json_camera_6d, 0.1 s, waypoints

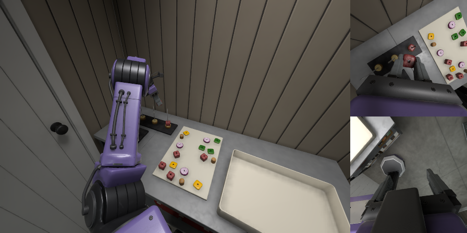R 497 349 -30, 0 81 59, 58 48 -66, 94. L -101 -88 802, 35 67 66, 40 53 -75, 31. Base. Head 55 36. Camera 620, 0 -81 -59
{"right": {"position": [0.497, 0.349, -0.030], "rotation": [0.817, -0.341, 0.464, 0.576, 0.484, -0.659], "gripper": 0.094}, "left": {"position": [-0.101, -0.088, 0.802], "rotation": [0.850, -0.521, 0.080, 0.398, 0.534, -0.746], "gripper": 0.031}, "base": [0.000, 0.000, 0.000], "head": [0.957, 0.632]}

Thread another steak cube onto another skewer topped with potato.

{"right": {"position": [0.497, 0.349, -0.031], "rotation": [0.817, -0.341, 0.465, 0.576, 0.483, -0.659], "gripper": 0.094}, "left": {"position": [-0.140, -0.110, 0.835], "rotation": [0.790, -0.590, 0.168, 0.522, 0.502, -0.689], "gripper": 0.028}, "base": [0.000, 0.000, 0.000], "head": [0.940, 0.626]}
